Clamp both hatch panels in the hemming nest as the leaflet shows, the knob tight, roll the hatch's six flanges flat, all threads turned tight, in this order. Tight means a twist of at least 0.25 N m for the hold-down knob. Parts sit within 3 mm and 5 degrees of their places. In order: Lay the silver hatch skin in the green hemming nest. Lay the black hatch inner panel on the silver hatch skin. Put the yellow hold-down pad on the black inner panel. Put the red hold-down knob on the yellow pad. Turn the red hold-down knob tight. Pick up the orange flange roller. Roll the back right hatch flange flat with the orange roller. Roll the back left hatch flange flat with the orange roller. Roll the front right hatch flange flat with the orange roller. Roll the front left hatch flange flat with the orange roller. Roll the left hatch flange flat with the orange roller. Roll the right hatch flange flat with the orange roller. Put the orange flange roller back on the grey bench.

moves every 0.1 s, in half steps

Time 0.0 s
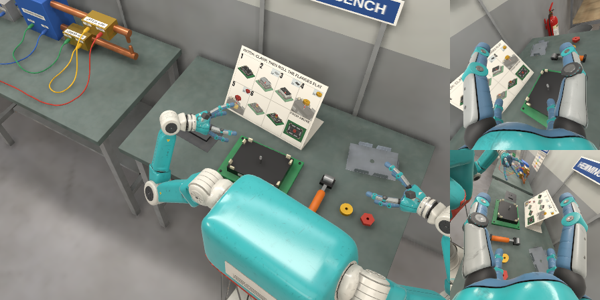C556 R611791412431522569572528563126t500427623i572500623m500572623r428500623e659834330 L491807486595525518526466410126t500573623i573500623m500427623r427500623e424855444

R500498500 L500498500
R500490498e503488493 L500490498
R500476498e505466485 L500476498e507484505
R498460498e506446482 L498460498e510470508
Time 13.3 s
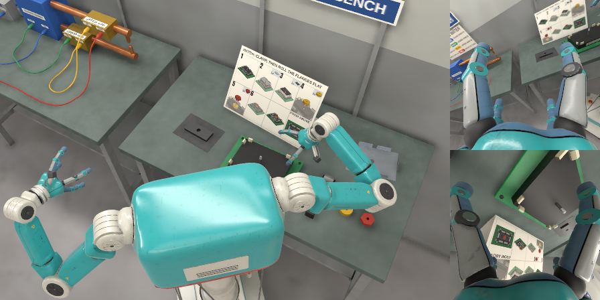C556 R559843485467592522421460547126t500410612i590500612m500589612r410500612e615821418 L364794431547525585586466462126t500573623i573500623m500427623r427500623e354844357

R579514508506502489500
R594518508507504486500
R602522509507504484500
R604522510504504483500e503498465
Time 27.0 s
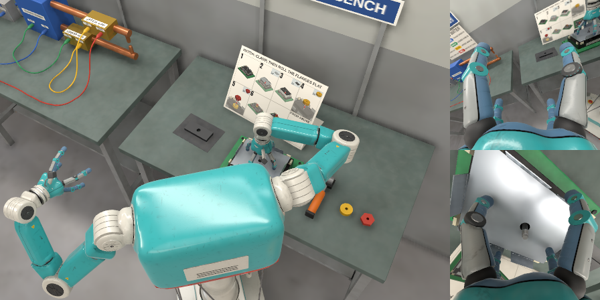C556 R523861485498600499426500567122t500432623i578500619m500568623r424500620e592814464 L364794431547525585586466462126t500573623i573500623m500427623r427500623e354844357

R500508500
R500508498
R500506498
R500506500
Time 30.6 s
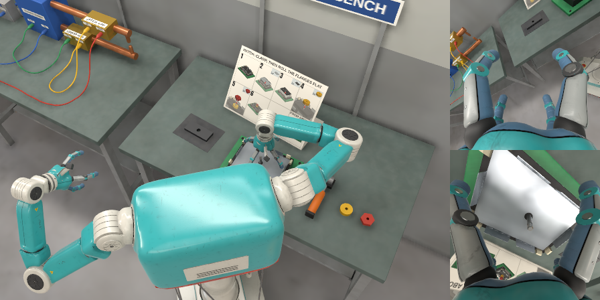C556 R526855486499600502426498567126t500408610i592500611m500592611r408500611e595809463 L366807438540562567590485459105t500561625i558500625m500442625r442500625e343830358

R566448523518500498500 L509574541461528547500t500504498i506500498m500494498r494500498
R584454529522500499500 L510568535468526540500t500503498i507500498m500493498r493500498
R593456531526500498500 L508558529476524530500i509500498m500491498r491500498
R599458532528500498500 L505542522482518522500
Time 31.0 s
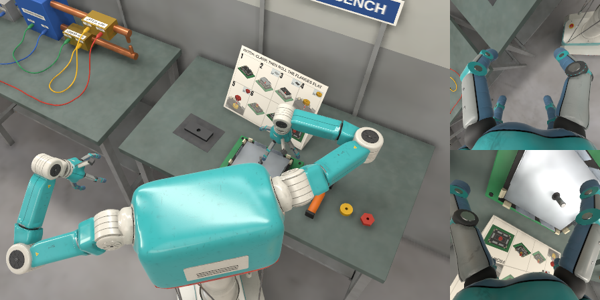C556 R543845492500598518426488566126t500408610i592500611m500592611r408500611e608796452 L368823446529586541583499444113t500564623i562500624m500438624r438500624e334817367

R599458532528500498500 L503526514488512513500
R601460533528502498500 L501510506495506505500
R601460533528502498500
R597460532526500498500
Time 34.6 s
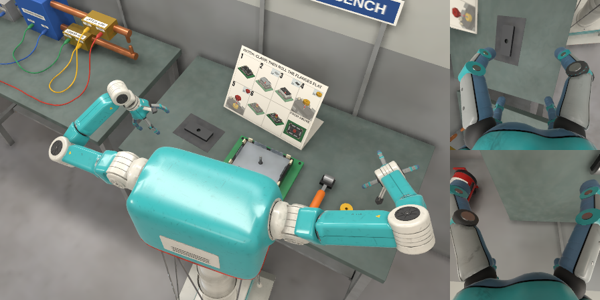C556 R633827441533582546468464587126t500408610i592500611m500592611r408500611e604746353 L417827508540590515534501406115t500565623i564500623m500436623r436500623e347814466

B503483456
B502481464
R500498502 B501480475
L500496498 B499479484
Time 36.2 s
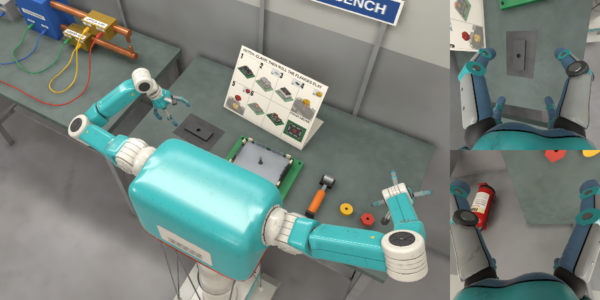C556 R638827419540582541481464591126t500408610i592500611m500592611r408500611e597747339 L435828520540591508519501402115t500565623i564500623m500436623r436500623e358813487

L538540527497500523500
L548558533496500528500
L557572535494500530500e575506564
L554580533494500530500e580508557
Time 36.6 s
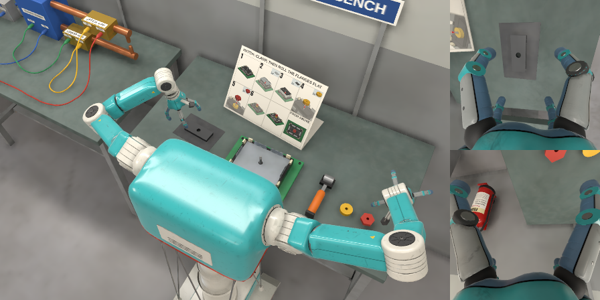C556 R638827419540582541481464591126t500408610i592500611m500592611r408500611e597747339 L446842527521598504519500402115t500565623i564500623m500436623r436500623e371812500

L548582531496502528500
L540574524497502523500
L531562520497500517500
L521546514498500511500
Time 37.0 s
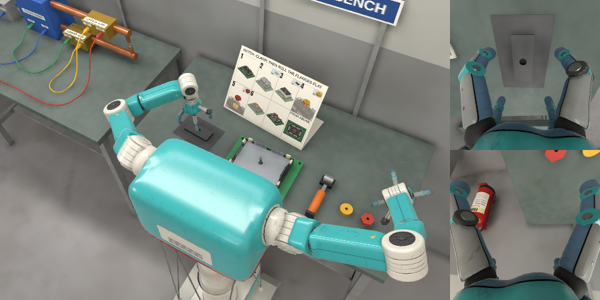C556 R638828419540582541481464591126t500408610i592500611m500592611r408500611e597747339 L455859533503600500518500402115t500565623i564500623m500436623r436500623e387817507

L514530507499500506500
L507512503501500504500
L500502500
hold
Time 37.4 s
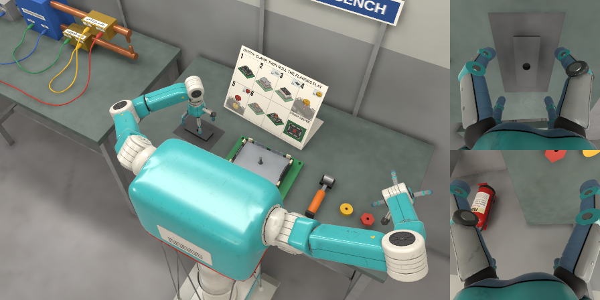C556 R638827419540582541481464591126t500408610i592500611m500592611r408500611e597747339 L457863534500600500518500402115t500565623i564500623m500436623r436500623e390819508

hold
hold
L500502498t500493500i495500500m500505500r505500500
L500510498
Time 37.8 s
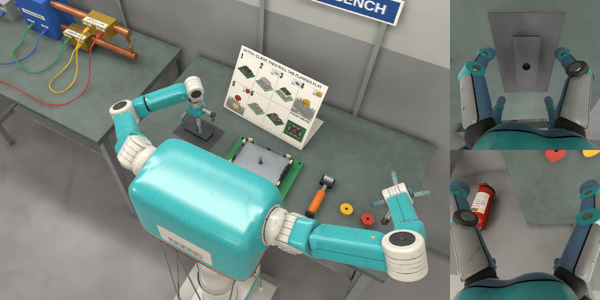C556 R638828419540582541481464591126t500408610i592500611m500592611r408500611e597747339 L456864534500600500518500402113t500564623i563500623m500437623r437500623e390819508

L499520496i495500500m500505500
L497528497500502498500i495500500m500505500r505500500
L497536497i495500500m500505500r505500500
L497540497t500499500i495500500m500505500r505500500
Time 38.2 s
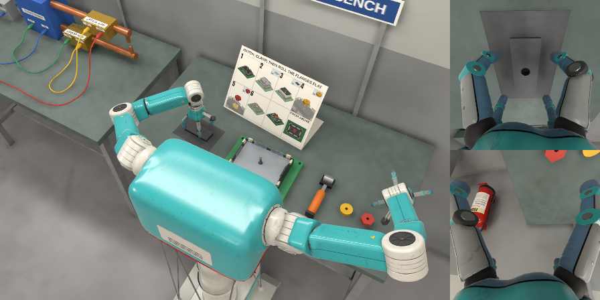C556 R638827419540582541481464591126t500408610i592500611m500592611r408500611e597747339 L456870533500600500517500402101t500558623i557500623m500443623r443500623e389821506

L500536498t500498500i495500500m500505500r505500500
L500530498t500497500i495500500m500505500r505500500
L500520500t500496500i495500500m500505500r505500500
L500512500t500496500i495500500m500505500r505500500
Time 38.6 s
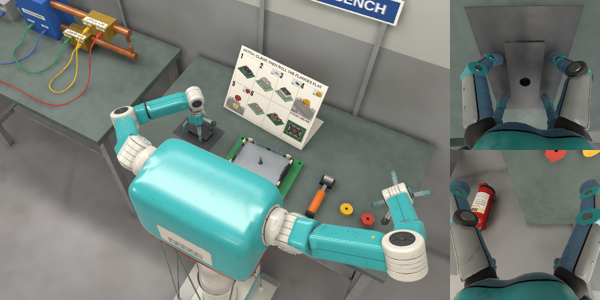C556 R638828419540582541481464591126t500408610i592500611m500592611r408500611e597747339 L456878533500600500517500402093t500555623i552500623m500449623r448500623e390824505

Lt500496500i495500500m500505500r505500500
Lt500496500i495500500m500505500r505500500
Lt500496500i495500500m500505500r505500500
Lt500496500i495500500m500505500r505500500
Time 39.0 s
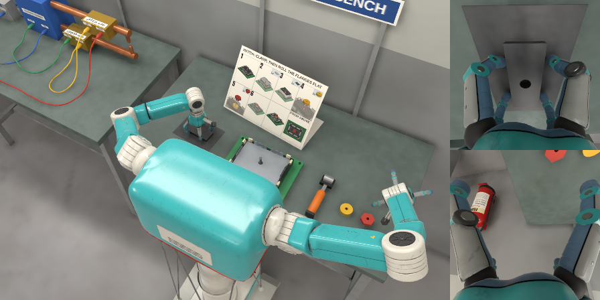C556 R638827419540582541481464591126t500408610i592500611m500592611r408500611e597747339 L456878533500600500517500402082t500550623i546500623m500454623r453500623e390824505

Lt500496500i495500500m500505500r501500500
Lt500496500i499500500m500505500
Lt500495500m500499500
Lt500495500i501500500m500499500
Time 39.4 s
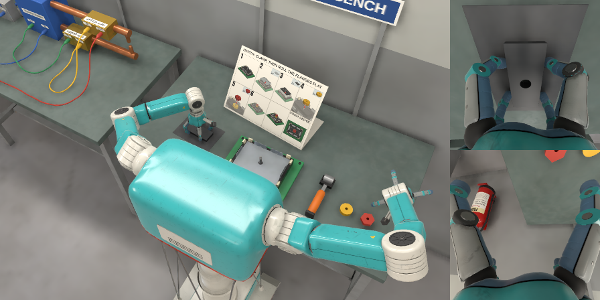C556 R638828419540582541481464591126t500408610i592500611m500592611r408500611e597747339 L456878533501600500518500402075t500546623i544500623m500457623r454500623e390824505

Li493500499m500507499r507500499
Lt500487498i478500496m500523495r521500496
Lt500479495i466500490m500534489r533500491
Lt500476494i465500489m500535488r535500490
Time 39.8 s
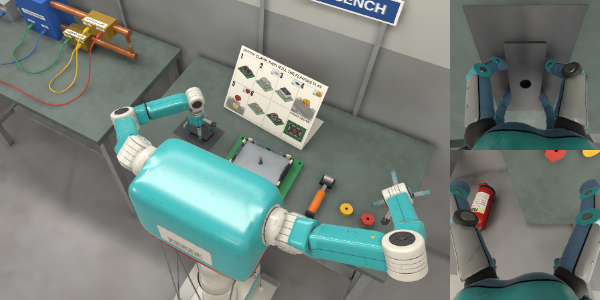C556 R638828419540582541481464591126t500408610i592500611m500592611r408500611e597747339 L456878533501600500517500402070t500543623i541500623m500459623r456500623e390824505

Li467500489
L500490498
L500482498
L502466498502500498500e498496502
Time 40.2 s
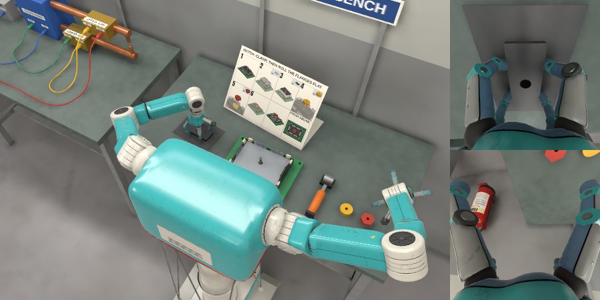C556 R638827419540582541481464591126t500408610i592500611m500592611r408500611e597747339 L456877533501600500517500402069t500543623i541500623m500460623r457500623e390824505

L505454493501500496500
L511438483500500492500
L517424476501498487500
L525416466500498482500
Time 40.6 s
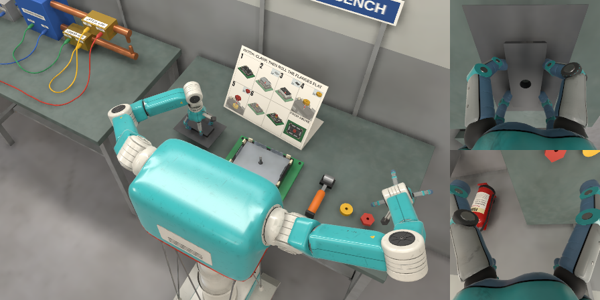C556 R638827420540582541481464591126t500408610i592500611m500592611r408500611e597747339 L459865530507600501518499402069t500543623i541500623m500460623r457500623e388821506

L532410458499498478500
L535408454501498475500e498492502
L539408451501498475500
R500498498 L544416446497498478500
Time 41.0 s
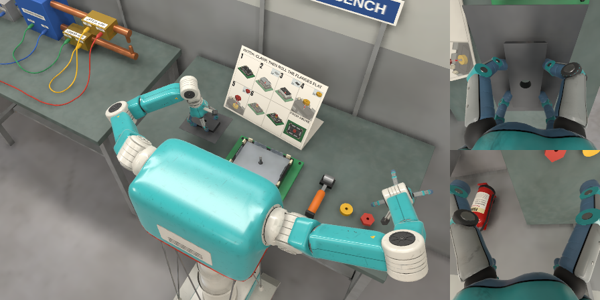C556 R638827419540582541481464591126t500408610i592500611m500592611r408500611e597747339 L467846521524597501519497402069t500543623i541500623m500460623r457500623e387819507

L549424440496498480500e525482519
L553438433495498485500e534474525
L558450428492500491500
L563462423489500496500e571482528
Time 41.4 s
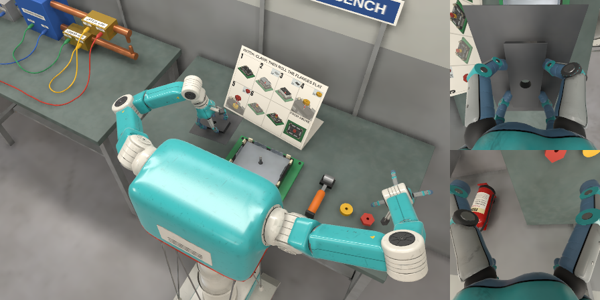C556 R638828419540582541481464591126t500408610i592500611m500592611r408500611e597747339 L478833506534594498519491402069t500543623i541500623m500460623r457500623e396815512

L567470420488498501500e582474527
L568474416488498503500e593478523
L568476416488500503500e598478516
L567488420491500506500e595470512
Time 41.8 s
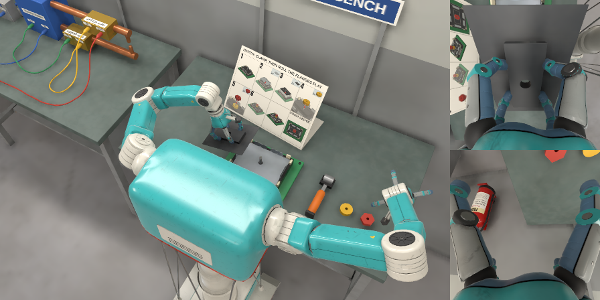C556 R638828419540582541481464591126t500408610i592500611m500592611r408500611e597747339 L493828488533594489520482404069t500543623i541500623m500460623r457500623e415810517

L563502423496498509500
L560522428501498514500
L557540433506498519500e605478484
L552556438511498524500i467499489r533499490e602476478
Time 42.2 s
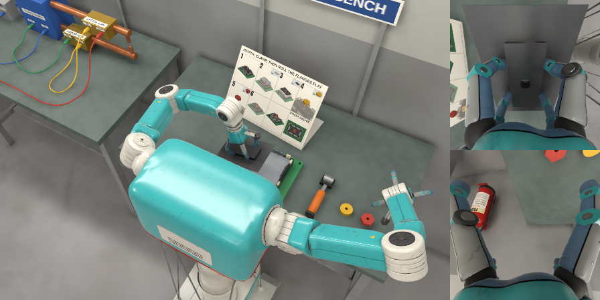C556 R638828419540582541481464591126t500408610i592500611m500592611r408500611e597747339 L507833473522597490523484404069t500543623i541500623m500460623r457500623e438805515

L547564443514498526500i467499489r533499490
L539560451511498524500i467499489r533499490e588498461
L532548460510498518500i467499489r533499490e569482469
L521534473507498513500i467499489r533499490e548486475
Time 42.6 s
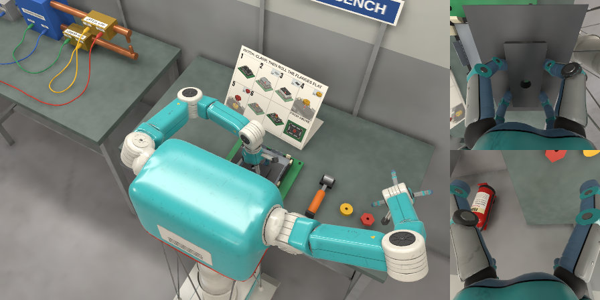C556 R638828419540582541481464591126t500408610i592500611m500592611r408500611e597747339 L515846463505600497526496404069t500543623i541500623m500460623r457500623e457803508

L513520483504500507500i467499489r533499490e531496481
L506508490503500503500i467499489r533498490
Li467498489r533498490
Li467498489r533498490
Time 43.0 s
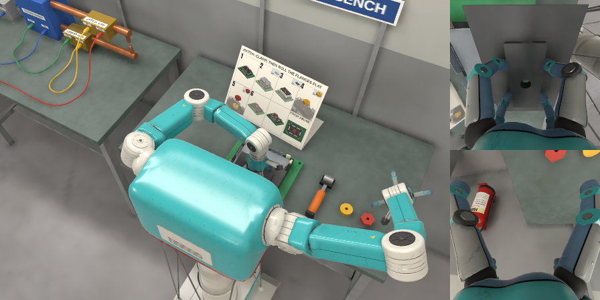C556 R638828419540582541481464591126t500408610i592500611m500592611r408500611e597747339 L517850460500600501527501404069t500543623i541500623m500460623r457500623e462802505

Li467498489r533498490
Li467498489r533498490
Li467498489r533498490
L500496500i467498489r533498490
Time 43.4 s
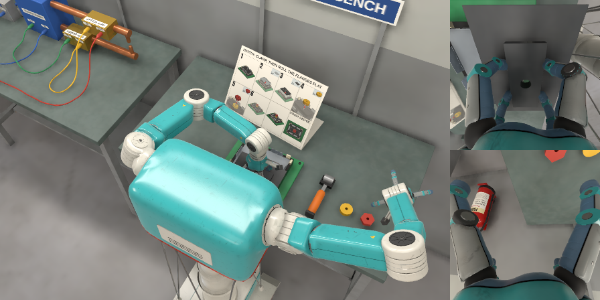C556 R638828419540582541481464591126t500408610i592500611m500592611r408500611e597747339 L517850460500600500527500404069t500543623i541500623m500460623r457500623e461802505

L502496510i467498489r533498490
L505498522i467498489r533498490
L508498539i467498489r533498490
L513498552500498500500i467498489r533498490
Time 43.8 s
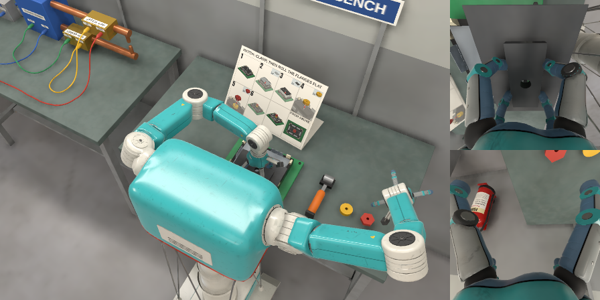C556 R638828419540582541481464591126t500408610i592500611m500592611r408500611e597747339 L518851465500600500527500404069t500543623i541500623m500460623r457500623e460802507

L516500564498498502500i467498489r533498490
L517502570i467498489r533498490
L515504560500498502500i467498489r533498490
L512506547i467498489m500533489r533498490
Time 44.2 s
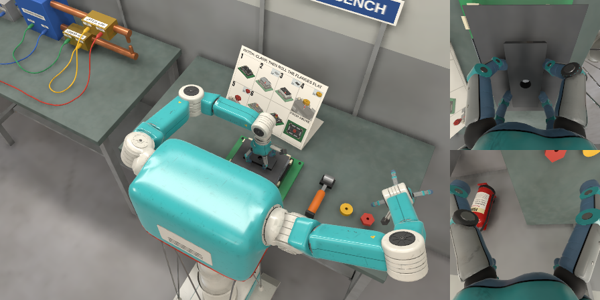C556 R638828420540582541481464591126t500408610i592500611m500592611r408500611e597747339 L522852479499600500528500404069t500543623i541500623m500460623r457500623e457800509

L505510525502500498500i467498489r533498490
L502514510i467498489r533498490
L498514502503500495500i467498489r533498490
L500510498505500495500i467498489r533498490
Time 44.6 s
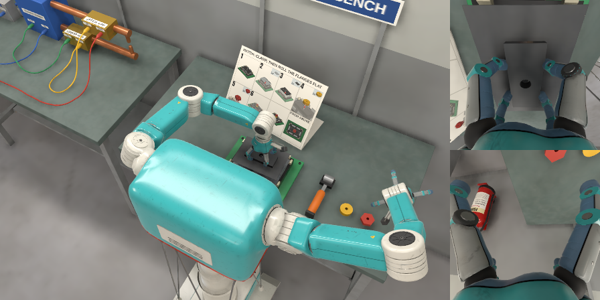C556 R638828420540582541481464591126t500408610i592500611m500592611r408500611e597747339 L523856482501600501529501404069t500543623i541500623m500460623r457500623e456802509

L497506497503500495500i467498489r533498490
L498502498501500496500i467498489r533498490
L498500500i467498489r533498490
Li467498489r533498490
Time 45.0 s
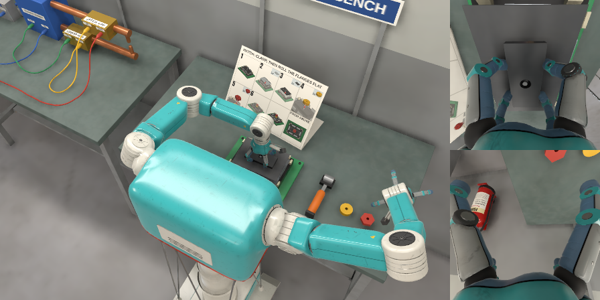C556 R638828420540582541481464591126t500408610i592500611m500592611r408500611e597747339 L523858482503600502529501404069t500543623i541500623m500460623r457500623e454803509

Li467498489r533498490
Li467498489r533498490
L500494498i467498489r533498490
L500492498502500498500i467497489r533497490
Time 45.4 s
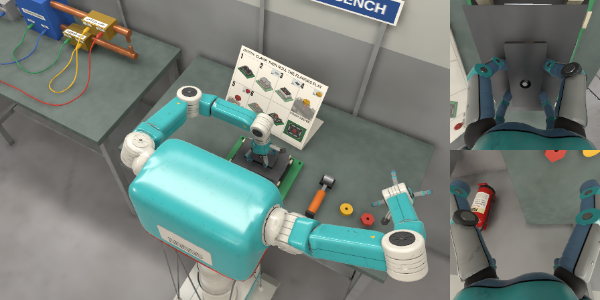C556 R638828420540582541481464591126t500408610i592500611m500592611r408500611e597747339 L523858482503600502529501404069t500543623i541500623m500460623r457500623e454803509

L500492498503502493500t500477494i467497489r533497490
L498498500i467497489r533497490
L498504498502500498500i467497489r533497490
L495504497i467497489r533497490
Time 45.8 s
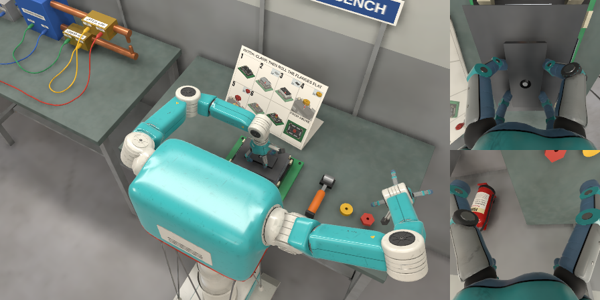C556 R638828420540582541481464591126t500408610i592500611m500592611r408500611e597747339 L523858482507600504528502404069t500543623i541500623m500460623r457500623e453803510

L493504497i467497489r533497490
L494506499i467497489r533497490
L498506498i467497489r533497490
L500506500498500502500i467497489r533497490
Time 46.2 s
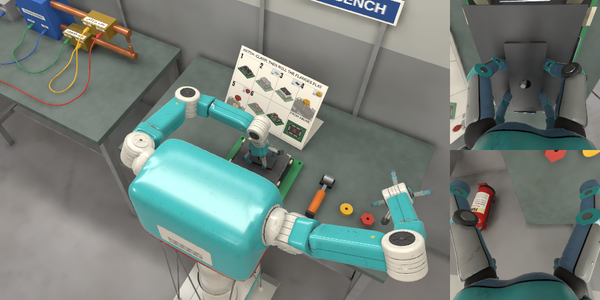C556 R638828420540582541481464591126t500408610i592500611m500592611r408500611e597747339 L522860482507600504528502404069t500543623i541500623m500460623r457500623e453804510

L502508500497500507500i467497489r533497490
L502508500498500509500i467497489r533497490
L502506500497500507500i467497489r533497490
L502504500497500505500i467497489r533497490
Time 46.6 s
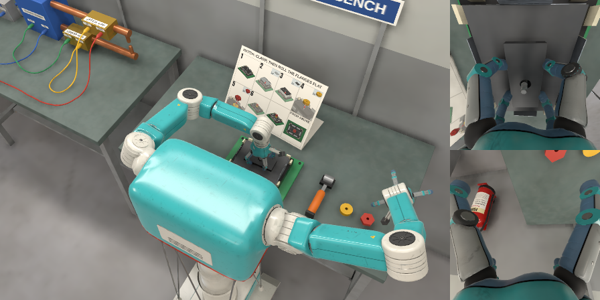C556 R638828420540582541481464591126t500408610i592500611m500592611r408500611e597747339 L522863482502600502528501404069t500543623i541500623m500460623r457500623e455805509

L500506500497500505500i467497489r533497490
L500508500i467497489r533497490
L500508498i467497489r533497490
L500506498i467497489r533497490
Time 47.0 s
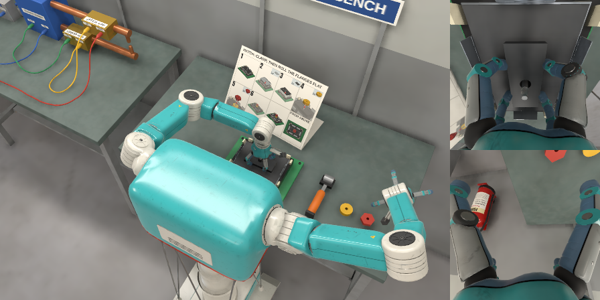C556 R638828420540582541481464591126t500408610i592500611m500592611r408500611e597747339 L523865482500600500528500404069t500542623i541500623m500460623r457500623e455806508

L498506500500500502500i467497489r533497490
L500496498500500500500i467497489r533497490
Li467497489r533497490
Li467497489r533497490
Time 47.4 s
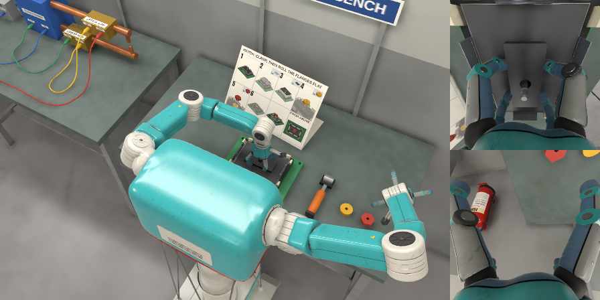C556 R638828420540582541481464591126t500408610i592500611m500592611r408500611e597747339 L523865482500600499528499404069t500542623i541500623m500460623r457500623e455807508

L498496500i467497489r533497490
Li467497489r533496490
Li467496489r533496490
L498498500502500502500t500484497i476497494m500524494r524497495
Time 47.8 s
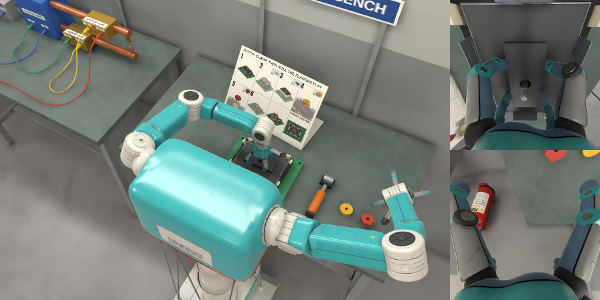C556 R638828420540582541481464591126t500408610i592500611m500592611r408500611e597747339 L523865482500600499528499404069t500542623i541500623m500460623r457500623e455807508

Lt500495499i493499499m500507499r507499499
L500500500t500501500i501500500m500499500r499500500
Lt500502500i502500500m500498500r498500500
Lt500503500i503500500m500497500r497500500
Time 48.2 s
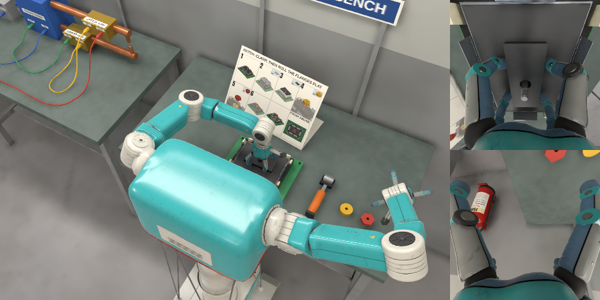C556 R638828419540582541481464591126t500408610i592500611m500592611r408500611e597747339 L523865482499600500528500404074t500545623i543500623m500457623r454500623e455806508

Lt500504500i504500500m500495500r497500500
Lt500510500i512500500m500488500r490500500
Lt500510500i513500500m500490500r490500500
Lt500506500i513500500r494500500
